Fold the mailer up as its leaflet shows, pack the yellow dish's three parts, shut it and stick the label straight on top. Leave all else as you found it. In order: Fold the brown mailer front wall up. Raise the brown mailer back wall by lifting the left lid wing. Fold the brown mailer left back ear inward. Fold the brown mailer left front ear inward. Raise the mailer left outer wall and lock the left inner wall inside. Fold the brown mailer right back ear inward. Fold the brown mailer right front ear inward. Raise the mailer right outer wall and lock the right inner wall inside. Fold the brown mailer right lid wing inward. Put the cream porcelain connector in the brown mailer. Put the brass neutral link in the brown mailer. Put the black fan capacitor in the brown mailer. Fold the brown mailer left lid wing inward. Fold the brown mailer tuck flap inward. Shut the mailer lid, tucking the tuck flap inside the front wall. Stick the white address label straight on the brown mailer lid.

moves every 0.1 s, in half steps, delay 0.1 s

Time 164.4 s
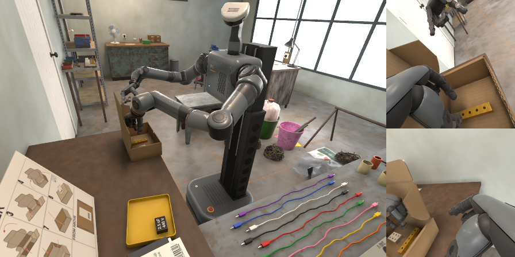C530 R413615524541564435415500447069t516487622i529601625m506543575r487540567e489600616 L434627467500600500574500433015t517475623i525431625m506457575r487460567e531585408

L563482412502466499500
L572500401501462497500e604484446
L574504400499462498500e607476454
L569502400499462498500
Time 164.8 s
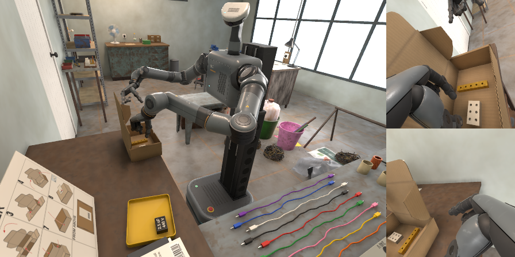C530 R413615524541564435415500447069t516487622i529601625m506543575r487540567e489600616 L447625449500600500588500452016t517476624i525431625m506457575r487460567e546583400

L564502397500462500500
L554502392500464500500
L543502386499466498500
L533500381499468498500
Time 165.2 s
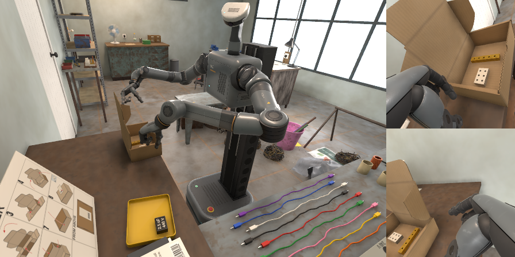C530 R413614524541564435415500447069t516487622i529601625m506543575r487540567e489600616 L462625423499600500598501482016t517476624i525431625m506457575r487460567e572574394

L528500381499468498500
L526500381500468500500
L526498381500468500500e534458500
L526498381500468500500
